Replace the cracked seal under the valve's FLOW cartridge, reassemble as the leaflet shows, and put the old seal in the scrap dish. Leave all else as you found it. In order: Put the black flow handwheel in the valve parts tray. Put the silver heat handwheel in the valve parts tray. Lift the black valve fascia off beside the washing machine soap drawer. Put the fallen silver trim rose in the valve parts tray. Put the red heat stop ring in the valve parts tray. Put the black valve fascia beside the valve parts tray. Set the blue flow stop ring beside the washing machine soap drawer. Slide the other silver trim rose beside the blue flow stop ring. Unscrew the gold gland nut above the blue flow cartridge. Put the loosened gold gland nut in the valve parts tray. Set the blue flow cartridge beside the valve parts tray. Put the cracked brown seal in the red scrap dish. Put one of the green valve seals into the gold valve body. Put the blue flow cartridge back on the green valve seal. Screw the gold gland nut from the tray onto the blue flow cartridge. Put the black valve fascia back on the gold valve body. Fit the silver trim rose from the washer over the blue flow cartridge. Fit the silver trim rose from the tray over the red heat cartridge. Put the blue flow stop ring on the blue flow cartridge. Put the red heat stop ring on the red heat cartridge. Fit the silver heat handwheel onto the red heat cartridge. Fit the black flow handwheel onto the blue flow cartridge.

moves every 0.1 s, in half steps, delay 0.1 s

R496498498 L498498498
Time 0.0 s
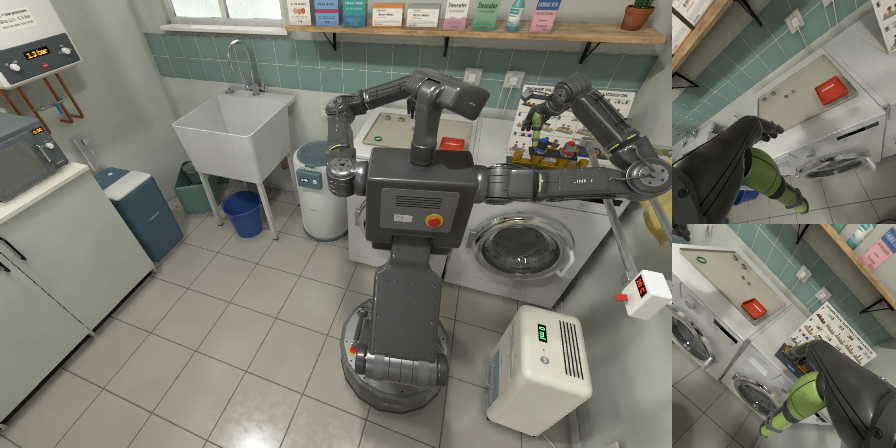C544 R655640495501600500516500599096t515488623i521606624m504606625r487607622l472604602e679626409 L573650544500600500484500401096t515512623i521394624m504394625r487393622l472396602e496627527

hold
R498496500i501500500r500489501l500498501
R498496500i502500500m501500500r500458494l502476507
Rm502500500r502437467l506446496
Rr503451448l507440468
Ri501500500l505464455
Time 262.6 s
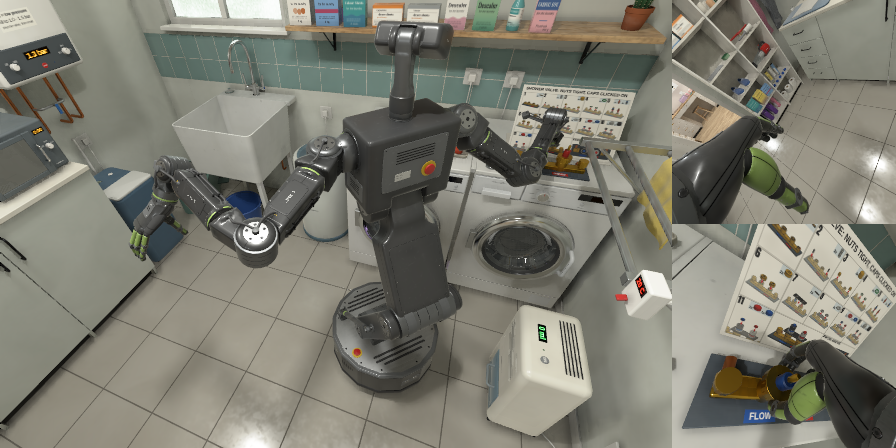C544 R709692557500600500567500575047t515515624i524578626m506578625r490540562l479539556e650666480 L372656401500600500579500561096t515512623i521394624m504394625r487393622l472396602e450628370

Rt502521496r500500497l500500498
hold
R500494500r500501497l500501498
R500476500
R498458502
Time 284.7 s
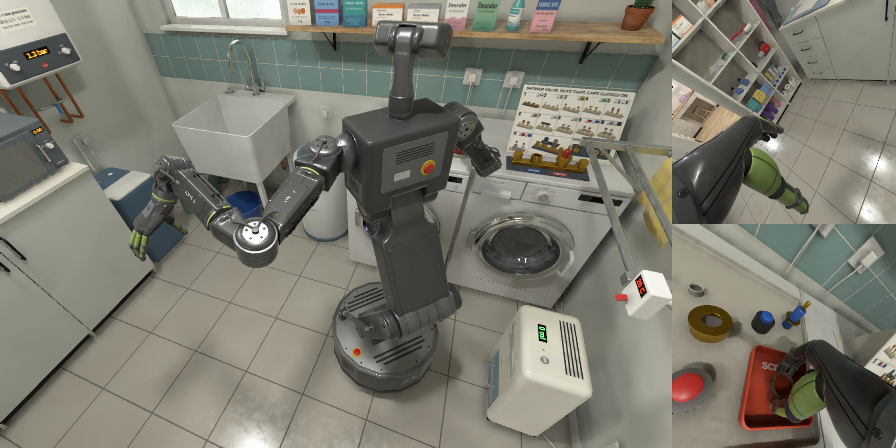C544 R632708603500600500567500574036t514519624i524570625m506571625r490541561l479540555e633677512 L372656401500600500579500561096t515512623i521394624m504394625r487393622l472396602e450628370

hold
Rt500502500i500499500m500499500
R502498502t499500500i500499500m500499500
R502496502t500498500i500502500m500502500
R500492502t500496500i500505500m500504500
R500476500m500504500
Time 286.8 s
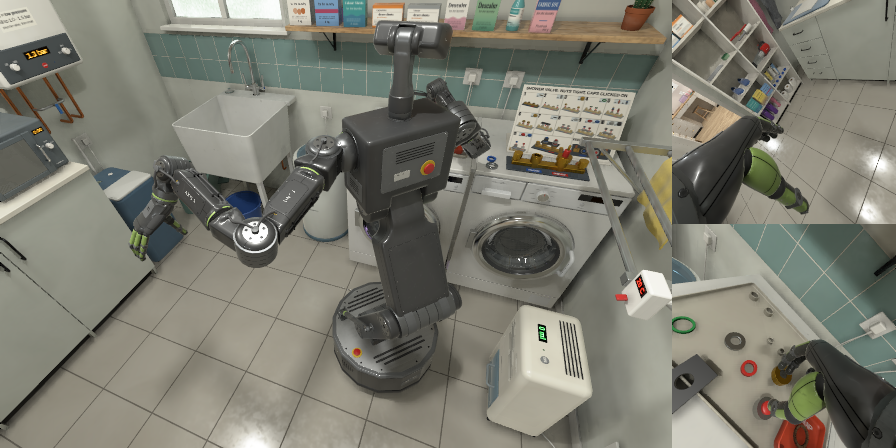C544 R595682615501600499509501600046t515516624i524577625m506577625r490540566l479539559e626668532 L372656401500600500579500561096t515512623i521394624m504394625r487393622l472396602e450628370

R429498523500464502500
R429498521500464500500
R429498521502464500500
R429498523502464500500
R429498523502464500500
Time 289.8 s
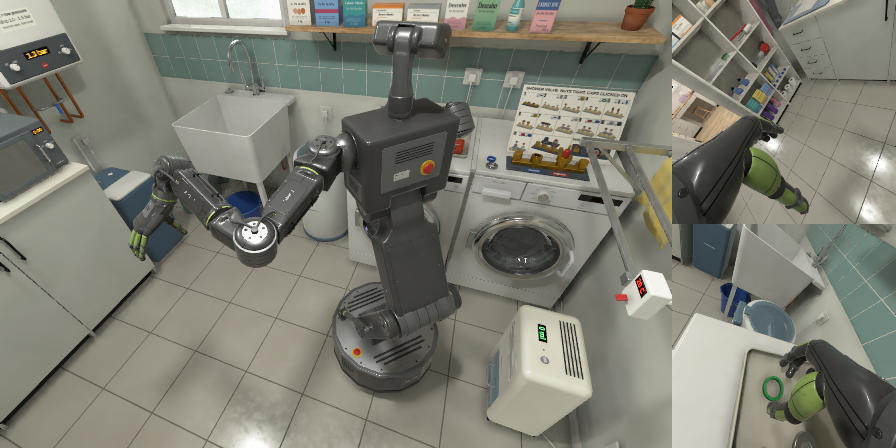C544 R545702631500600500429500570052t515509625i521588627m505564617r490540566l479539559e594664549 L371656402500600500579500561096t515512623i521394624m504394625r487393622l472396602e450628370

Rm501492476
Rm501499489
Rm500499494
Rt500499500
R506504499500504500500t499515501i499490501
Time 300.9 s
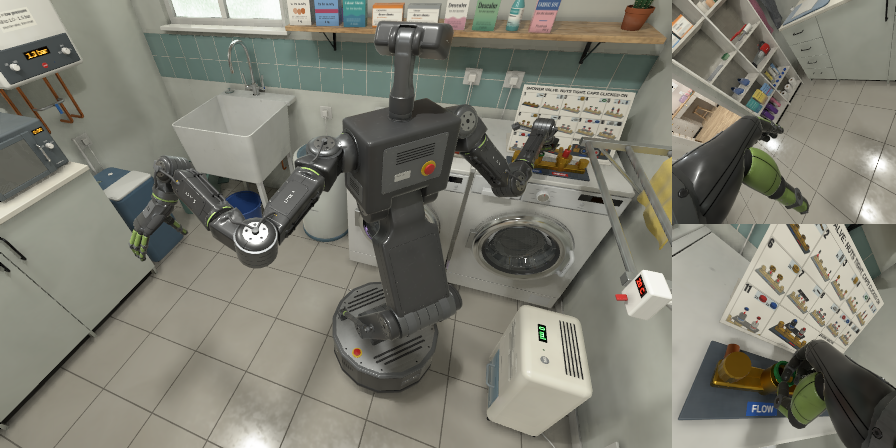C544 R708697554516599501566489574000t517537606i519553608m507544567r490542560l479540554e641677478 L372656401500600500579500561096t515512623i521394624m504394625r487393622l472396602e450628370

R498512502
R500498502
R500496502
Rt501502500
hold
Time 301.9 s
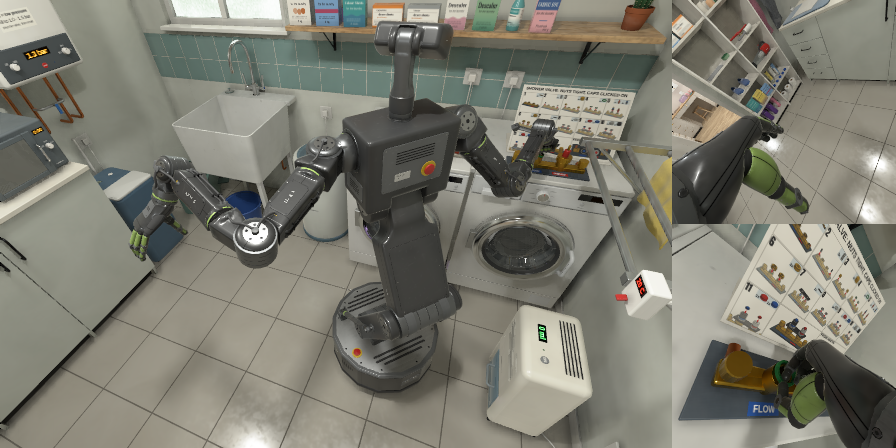C544 R708698554516599501566489574000t518537606i519553607m507544567r490542560l479540554e640677478 L372656401500600500579500561096t515512623i521394624m504394625r487393622l472396602e450628370

R500490500
hold
R500498502
R500502502
R500506502
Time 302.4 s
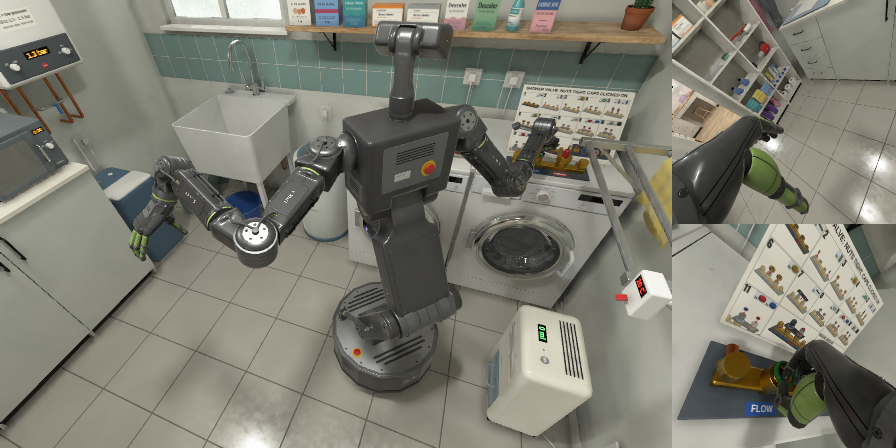C544 R708697553516599501566489574000t518537607i519553607m507544567r490542560l479540554e641677478 L372656401500600500579500561096t515512623i521394624m504394625r487393622l472396602e450628370

R500510502
R500512502
R498512502
R500498502
hold
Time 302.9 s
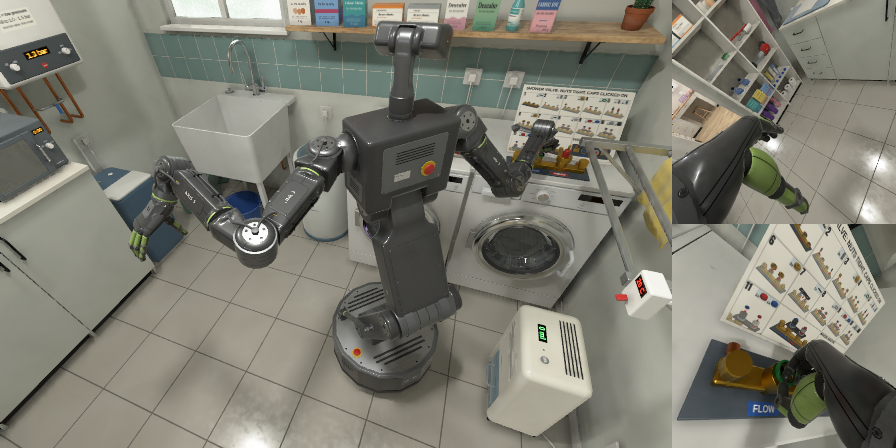C544 R708698553516599501566488574000t518537606i519553607m507544567r490542560l479540554e640677478 L372656401500600500579500561096t515512623i521394624m504394625r487393622l472396602e450628370

hold
hold
hold
hold
hold
R498496502
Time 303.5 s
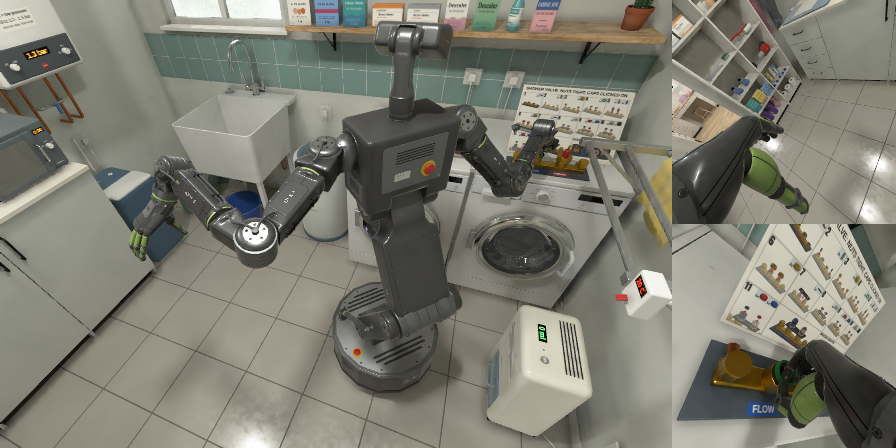C544 R708698554516599501566489574000t518537607i519553607m507544567r490542560l479540554e640677478 L372656401500600500579500561096t515512623i521394624m504394625r487393622l472396602e450628370

R498490502
R500490500
hold
R500500502
R500502502
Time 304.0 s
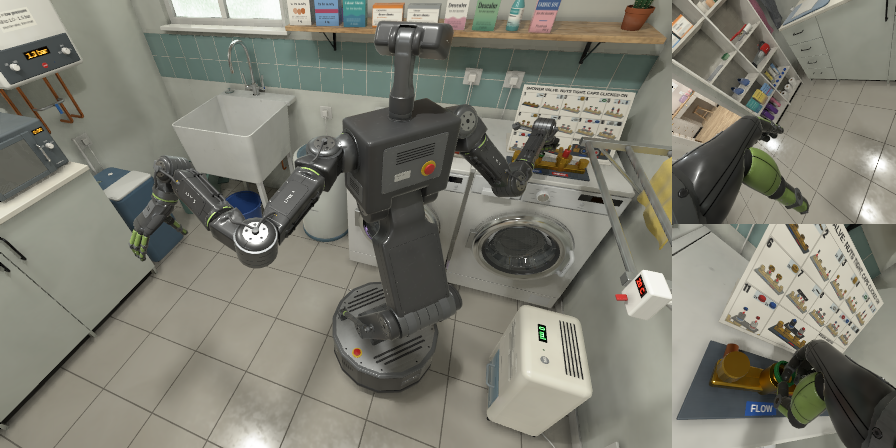C544 R708697553516599501566489574000t518537607i519553607m507544567r490542560l479540554e641677478 L372656401500600500579500561096t515512623i521394624m504394625r487393622l472396602e450628370

R500506502
R498510502
R498512502
R500512502i500498500r500500501
R500498502
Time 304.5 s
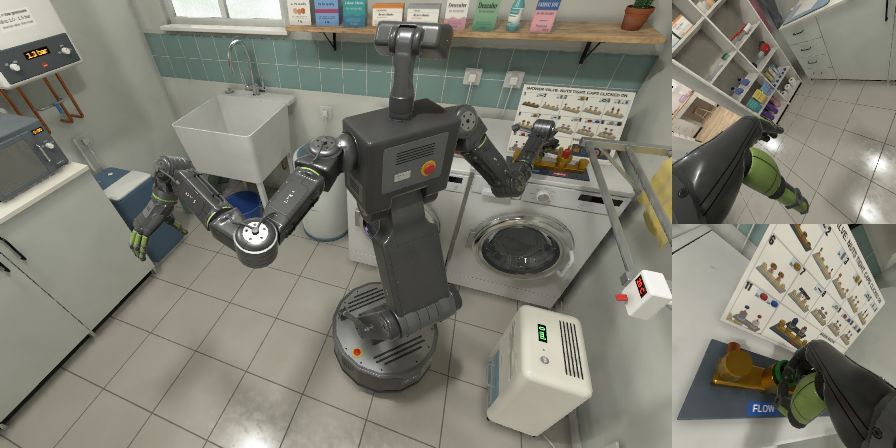C544 R708698553516599501566488574000t518537606i519553607m507544567r490542560l479540554e640677478 L372656401500600500579500561096t515512623i521394624m504394625r487393622l472396602e450628370

hold
hold
Rt500503498i501497498r500500499
hold
hold
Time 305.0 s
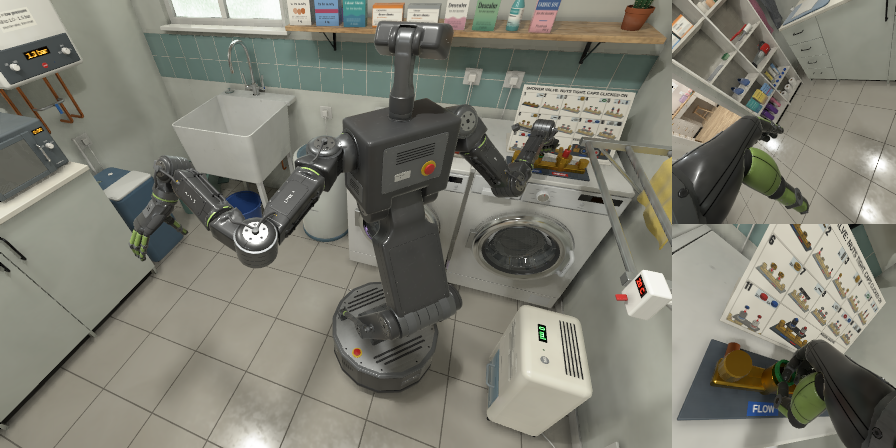C544 R708698553516599501566489574000t518537606i519553608m507544567r490542560l479540554e640677478 L372656401500600500579500561096t515512623i521394624m504394625r487393622l472396602e450628370

Rt500502499i500498499
R500496502t500500501i499500500
Rt500498500i499502500
R500496502t500496501i500504500
R498496500t500492500i499510500m500500501r500500501l500500501
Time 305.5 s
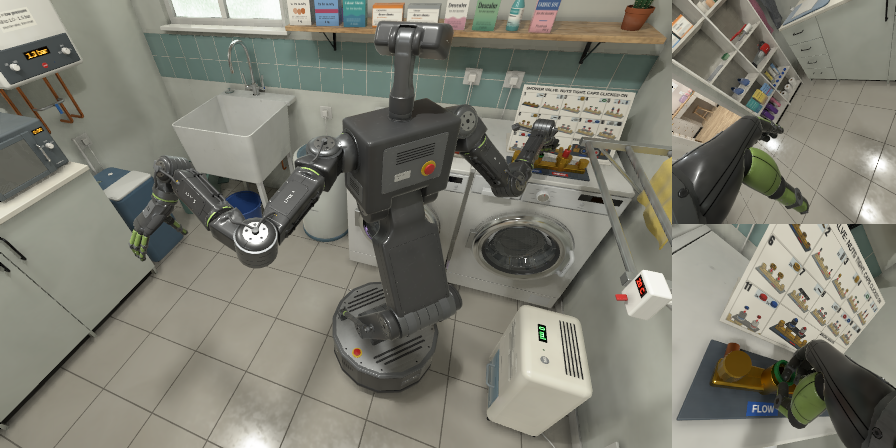C544 R708698553516599501566489574000t518536607i519554608m507544568r490542560l479540554e640677478 L372656401500600500579500561096t515512623i521394624m504394625r487393622l472396602e450628370

R498492500t500495501i499508500m500499503r500500502l500499502
R500484502500500502500t500499500m500499504l500498503
R502472502499500506500m500500505r500500502
R504462502498500514500t500501499r500500502l500500502
R504460500498500520500
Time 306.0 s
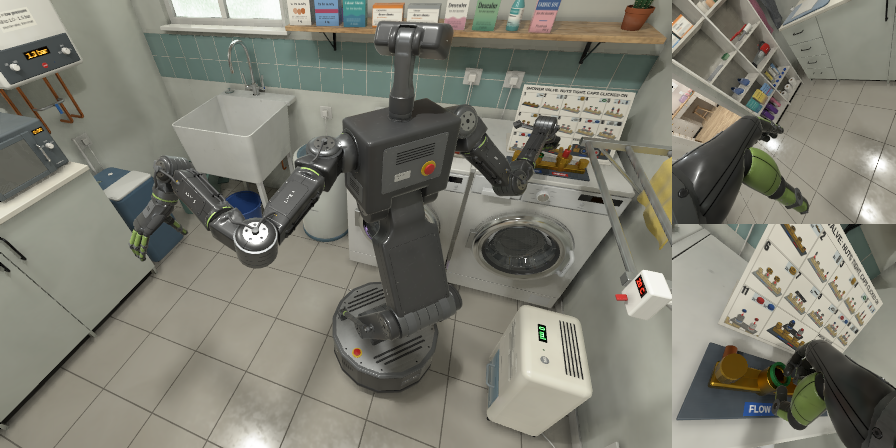C544 R708694553514599501566490574007t518531607i518563608m507543572r490541562l479538557e642675479 L372656401500600500579500561096t515512623i521394624m504394625r487393622l472396602e450628370

R502466502498500518500r499500502l501500501
R502476502499500512500l500500501
R500486502501500506500l500500501
Rr500499501
hold
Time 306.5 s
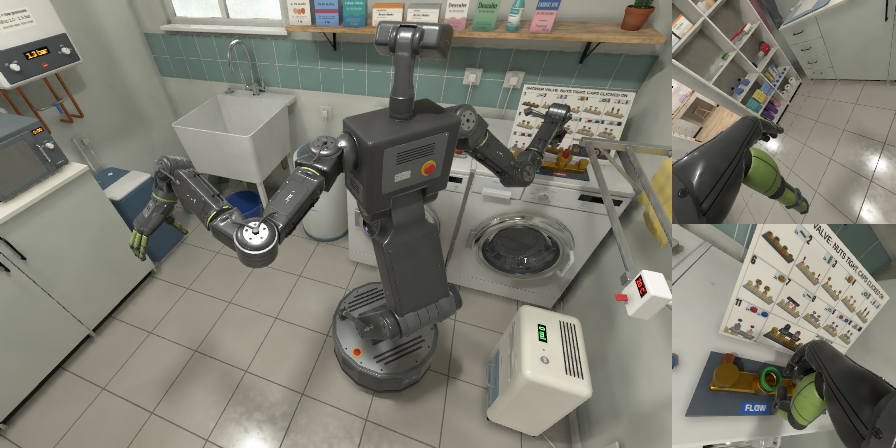C544 R708687553500600500567500575007t518532606i518563608m507544574r490541565l478539559e647670483 L372656401500600500579500561096t515512623i521394624m504394625r487393622l472396602e450628370

hold
Rt500499501i500501502m500500501
Rt500492509i499509510m499501510
R500498502t501479517i501525517m498513534
Rt499465515i503534513m499541547
Rt500466507i506529504m501554537r500500501
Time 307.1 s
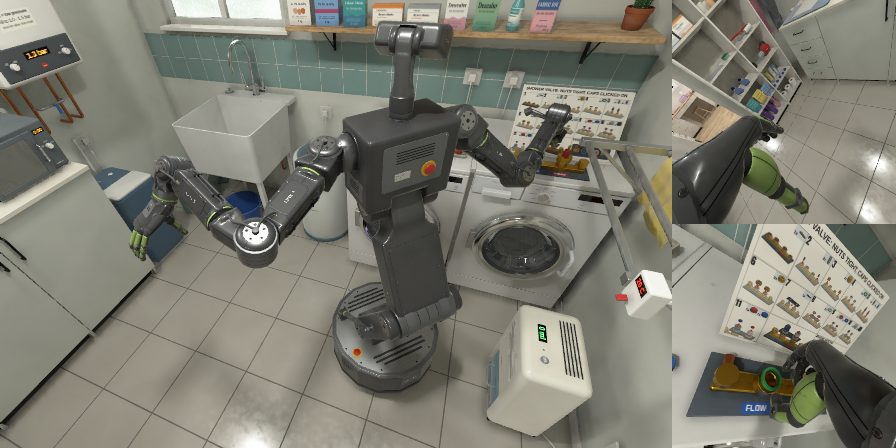C544 R708687553500600500567499575035t518516620i517583624m505550600r490540565l478539559e647670483 L372656401500600500579500561096t515512623i521394624m504394625r487393622l472396602e450628370

Rt498479500i505515499m502547515
Rt498491498i503506498m501525501
Ri501502499m500510499
hold
hold
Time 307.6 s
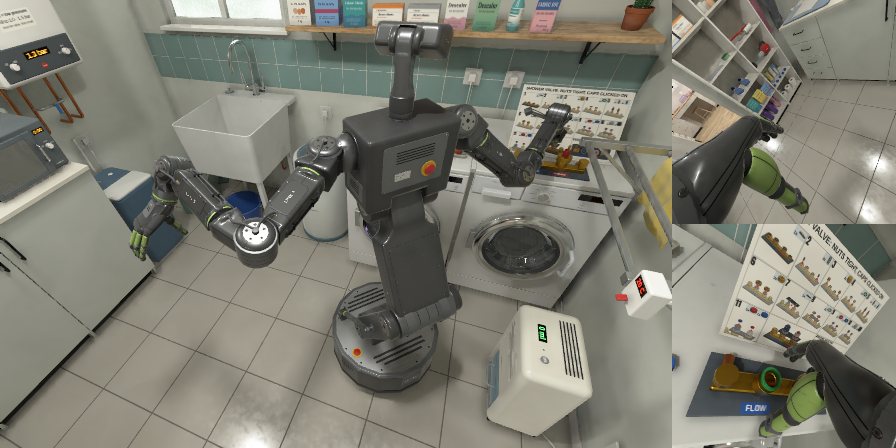C544 R708687553500600500567499575096t515488623i523605624m506606625r490540566l478539559e647670483 L372656401500600500579500561096t515512623i521394624m504394625r487393622l472396602e450628370

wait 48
R499500506498506500500t500511502i500492502m500494500
R500498512498514500500t500517502i500483502m500488500
R502498518500520500500t500516501m500488500
R501502520500524500500t500511500i501490500m500488500
R500520516500520500500t499504499i501493499m500488500
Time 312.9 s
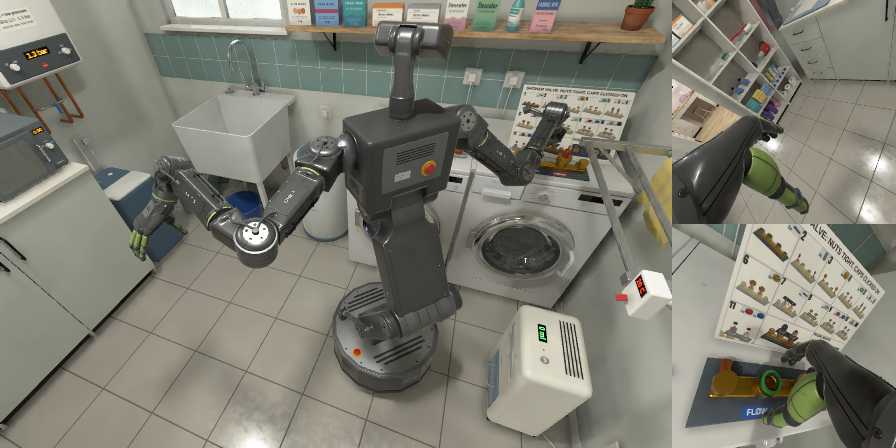C544 R709687555500600500573500568075t516503625i523590626m506595625r490540566l478539559e647670485 L372656401500600500579500561096t515512623i521394624m504394625r487393622l472396602e450628370

R499538510500512500500t499505500i500497500m500495500
R500542504i500497500m500495500
R498532502t500505500m500499500r500500499
R498518502t500501500m500497500r501500500
Rt501505500i500498500m500497500r500500499
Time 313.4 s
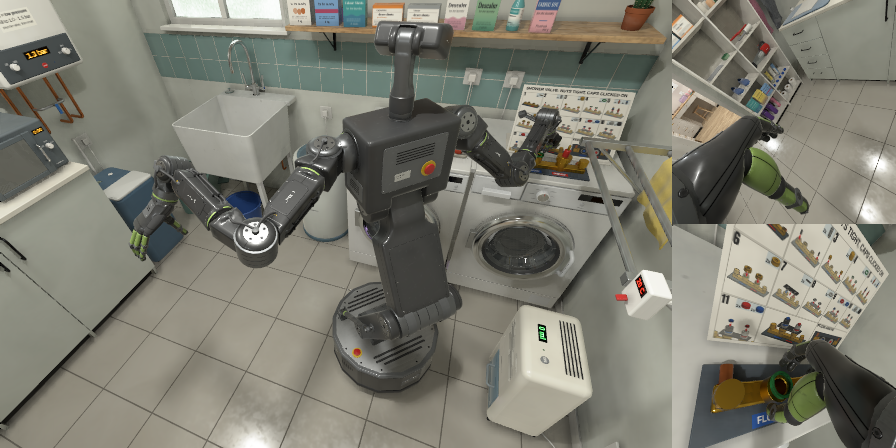C544 R709695557500600500580500560058t515511624i524583626m506584625r490540566l478539559e645673486 L372656401500600500579500561096t515512623i521394624m504394625r487393622l472396602e450628370

Rt500499500i500499500m500499500r500499500
hold
Rt500505500i500494500m500494500
Rt500512500i500488500m500488500
R500500500i500488500m500488500r500501500
Rt500503500i500499500m500496500
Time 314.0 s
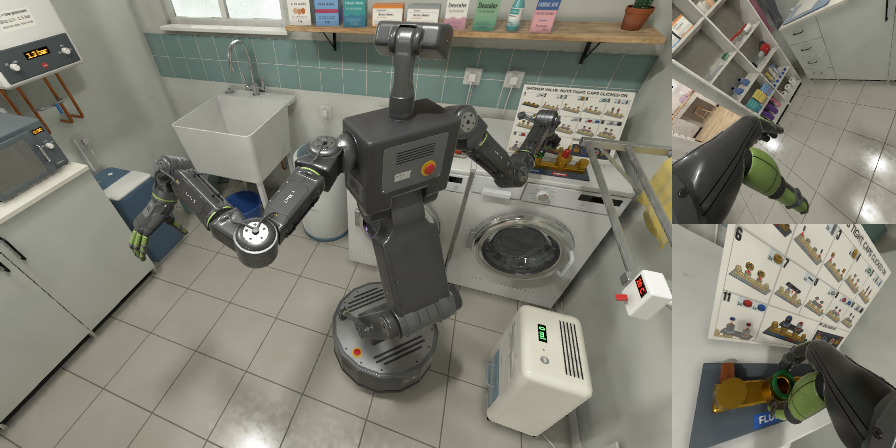C544 R709696558500600500580500560043t515518625i524576626m506576625r490540566l478539559e645673486 L372656401500600500579500561096t515512623i521394624m504394625r487393622l472396602e450628370

R500498502t500502499i500501499m500501499r500501499l501500499
Rt500505499i499500499m500500499r500500497l501500497
Rm500499499
Rt500507499i500496500m500496499r500500497l501500497
Rr500500497
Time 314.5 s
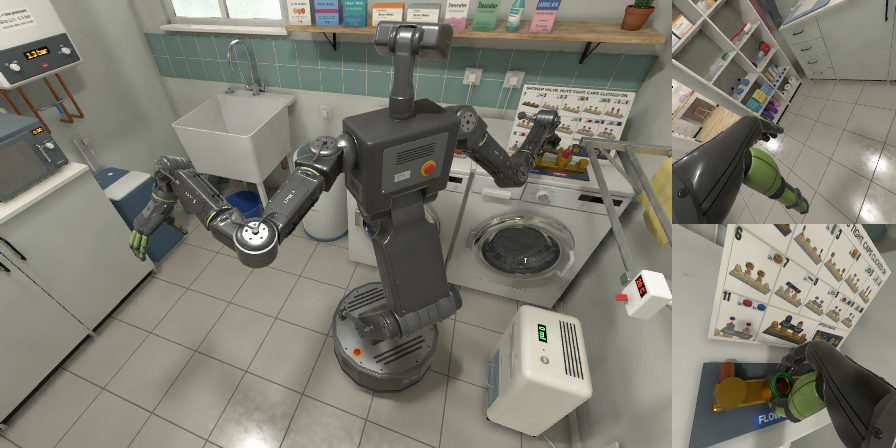C544 R709696557500600500580500560038t515520624i523572625m506573625r490540563l479539557e645673486 L372656401500600500579500561096t515512623i521394624m504394625r487393622l472396602e450628370

Rt500505499i500498500m500498500r500500498
R500500502t500501500i499501500m500499500r500500501l500500501
R500502502t500499500i499503500m500502500
R500500502t500497500i500505500m500504500
Rt500495500i500506500m500506500
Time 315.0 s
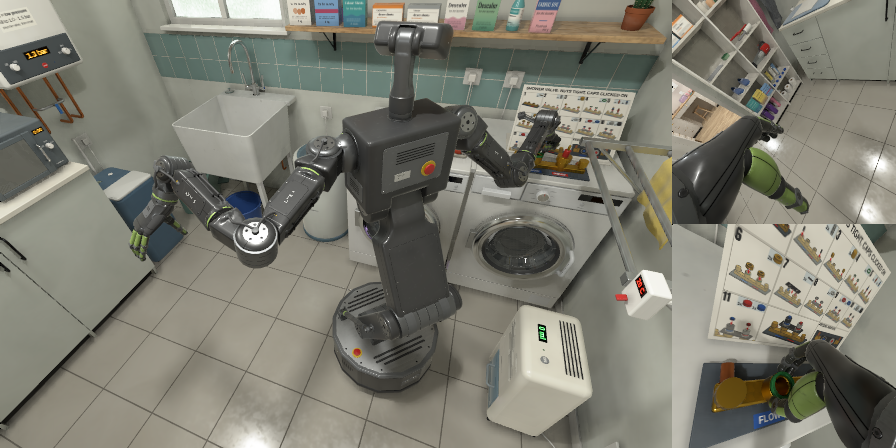C544 R709696557500600500580500560038t515519624i523571625m506573625r490540562l479539556e645673486 L372656401500600500579500561096t515512623i521394624m504394625r487393622l472396602e450628370

R500498502t500491500i500509500m500508500r500500502l500500502
R500494502t500493500i500507500
R498478502500498500500t500497500r500500502
R498464502500494500500r500500502l500500501
R500464500500484500500l500500501
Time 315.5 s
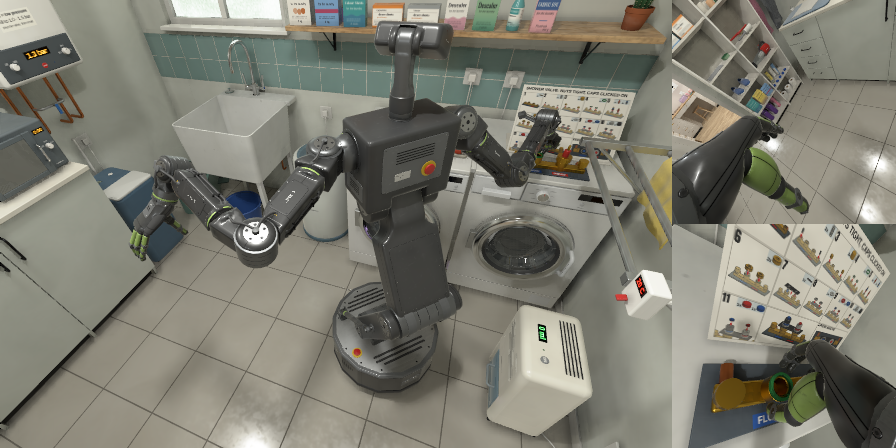C544 R709694558500600500580500561056t515511624i523582625m506582625r490540565l479539558e645672486 L372656401500600500579500561096t515512623i521394624m504394625r487393622l472396602e450628370

R500472500500476500500
R500478502500478500500
R500484502500484500500
R500492502500490500500
hold
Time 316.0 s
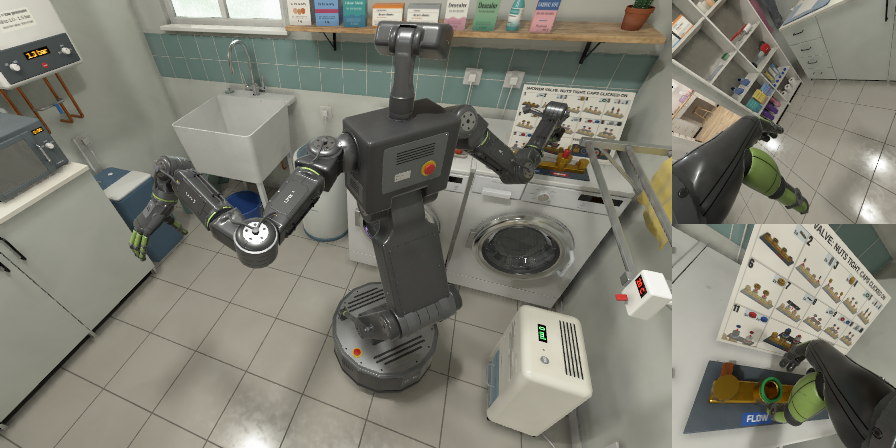C544 R709687558500600500568500573056t515511624i523582625m506583625r490540566l479539559e648669486 L372656401500600500579500561096t515512623i521394624m504394625r487393622l472396602e450628370

hold
R498478500t500505500i501495500m500495500
R496456503
R485444520t500501500i500499500m501500500
R471446541t500505500i500498500m500498500r500500499
